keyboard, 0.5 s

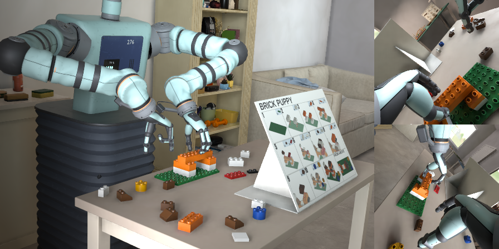R -59 352 1268, 0 100 -1, 89 0 45, 42, tips 13 1 106, 13 75 107, 5 36 62. L 47 391 1413, 3 100 0, -75 2 66, 33, tips 10 -13 104, 14 -58 105, 3 -58 104. Base. Camera 467, 1 22 98, 100 -5 0

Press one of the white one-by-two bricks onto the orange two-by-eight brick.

R> a91 f19 s48 q31 z7 thumb 0 -12 -1 index 0 15 -1 middle 0 0 1 L> d74 r35 w36 e2 j1 z13 thumb 2 0 0 index 3 -5 0 middle 0 -5 0
